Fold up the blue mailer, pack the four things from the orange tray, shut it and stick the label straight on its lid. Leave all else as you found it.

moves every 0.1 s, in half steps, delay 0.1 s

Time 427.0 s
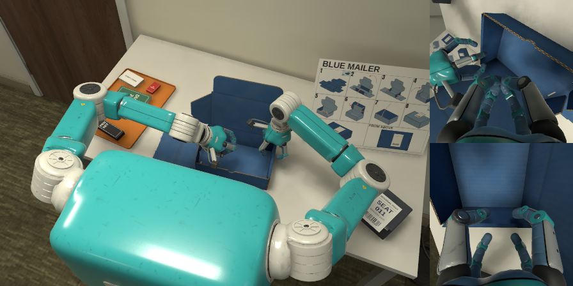C555 R546751420493600502585505552052t500467623i532500623m500533623r467500623e598709365 L513741416563573526458560432003t500508623i507500624m500491623r494500623e412703428

R423488499507502532500 L464492518533512516500t500501500i499500500m500500501r498500501
R420494496509502535500 L466492517533512516500t500500499m500501501r499500501
R431508498509500531500 L467492519532512514500t500499500i499500500
R451536498505500522500 L467494519531514515500t500499499m500504499
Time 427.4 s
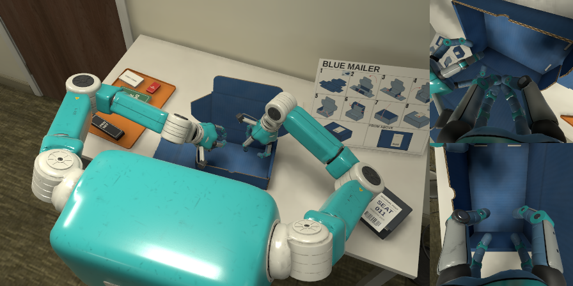C555 R528751420467594508582524552052t500467623i532500623m500533623r467500623e595716364 L505740421557572540443569456005t500509623i507500624m500491624r492500624e409697429

R471558498503500512500 L467494519531512517500m500505499r501500500
R490570498 L465494520533512516500t500498499
R498568496 L458492529532512514500t500499500i500500499r498500500e470472500
R501560497 L450492541530512513500e455466498
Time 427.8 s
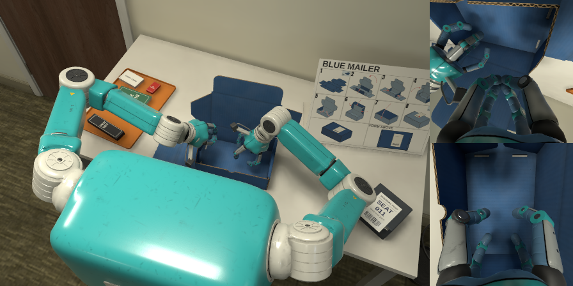C555 R526764419464593509581527552052t500467623i532500623m500533623r467500623e593724361 L498739426553568550433570475004t500509623i508500624m500492625r492500624e404692429

R499546498 L444494557524510509500
R499530498 L443496573511504506500t500498500i500500499r498500500
R501518497 L455498577i501500500
R501514497 L484498564500500500500t500492493i484500489m500517488r516500489
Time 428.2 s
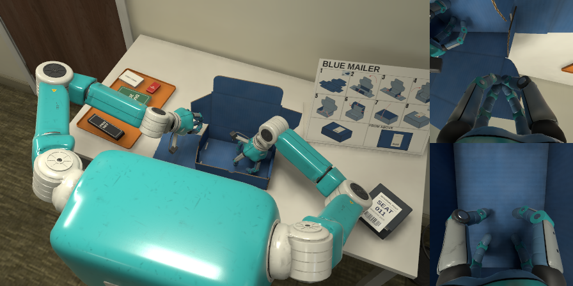C555 R526771419464593509581526552052t500467623i532500623m500532623r468500623e592727359 L486739441552565555429569486002t500508624i509500624m500493624r490500624e390685427

R501516497 L504498555t500481483i469500473m500531472r531500473
Rm500501501 L513496553t500475474i462500458m500537457r538500459e508486503
L513498553t500481483i468500470m500531469r531500471
Rm500502502r498500502 L513498553t500488490i476500480m500524479r523500481
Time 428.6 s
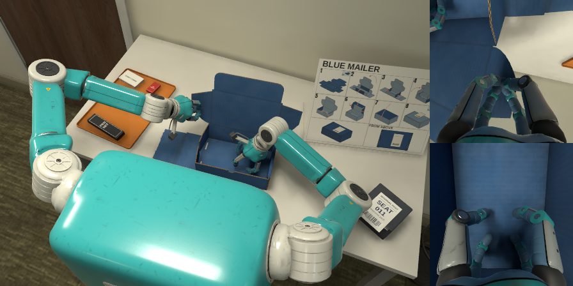C555 R526771420464593509581526553051t500467623i532500623m500531622r469500622e592727359 L488739454552565555429569486000t500505619i506500621m500496621r494500621e391683427

Rr497500502 L509498540t500494496i484500489m500516488r515500490
L503496521t500501500i494500496m500507495r505500497
Rm500503503r496500503 Lt500504502i499500500m500501499r499500500
Lt500503501i499500499m500501499
